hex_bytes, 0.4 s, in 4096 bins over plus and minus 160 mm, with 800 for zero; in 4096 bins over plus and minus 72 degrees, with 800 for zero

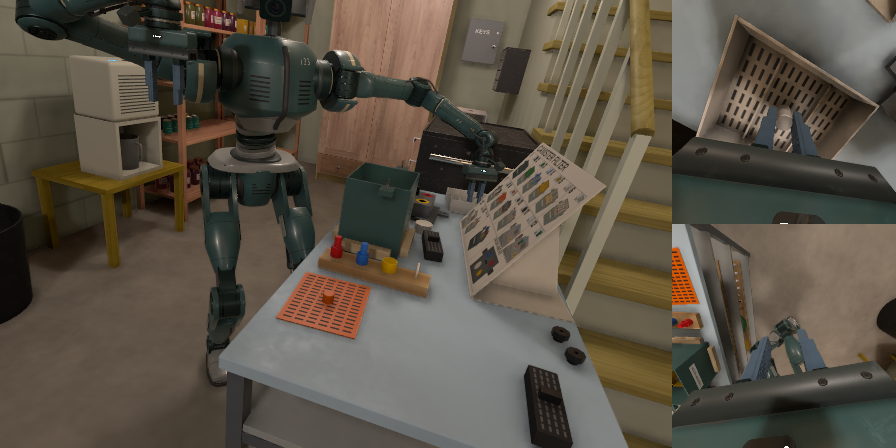R -321 117 808, 0 100 0, -100 0 5, 38. L 533 398 1289, 1 99 -12, -99 0 -10, 21. Base. Camera 433, 5 39 92, 99 -13 0

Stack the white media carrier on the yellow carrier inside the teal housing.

800800800800800800A7F86B81451B800800800E64800800800
